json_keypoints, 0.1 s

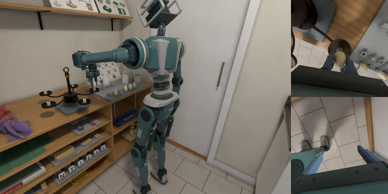R 83 -329 482, 0 0 -100, 0 -100 0, 110. L 505 225 961, -1 0 -100, 29 -96 0, 33. Base. Camera -626 871 1421, 60 -69 -41, -74 -67 5
{"right": {"points": [82.2, -329.1, 601.8, 82.4, -264.4, 481.7, 82.9, -394.4, 482.0]}, "left": {"points": [506.1, 225.1, 1081.1, 513.1, 199.3, 961.2, 497.6, 250.0, 961.1]}, "base": [0.0, 0.0, 0.000]}

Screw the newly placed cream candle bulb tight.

{"right": {"points": [82.3, -329.0, 602.0, 82.5, -264.3, 481.8, 83.0, -394.3, 482.1]}, "left": {"points": [506.4, 227.6, 1079.1, 501.8, 204.4, 959.3, 510.4, 248.7, 958.9]}}
